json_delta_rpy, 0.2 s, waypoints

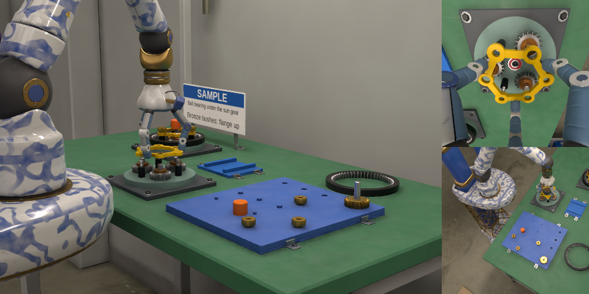R 446 156 907, 0 0 -100, -84 54 0, 85, tips 0 -52 147, 44 25 147, -43 25 147. Base. Camera -350 -1003 1223, 63 74 -22, 76 -65 0

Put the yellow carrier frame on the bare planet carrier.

{"arm": {"position": {"x": -0.4, "y": -0.8, "z": -1.2}, "rotation": {"roll": -0.1, "pitch": -0.2, "yaw": 0.5}, "grip": 0.49, "thumb": {"thumb_x": 0.0, "thumb_y": 11.5, "thumb_z": -1.2}, "index": {"index_x": -14.7, "index_y": -7.8, "index_z": -1.9}, "middle": {"middle_x": 14.4, "middle_y": -7.8, "middle_z": -1.9}}, "base": {"forward": 0.0, "left": 0.2, "turn_left": 0.0}}
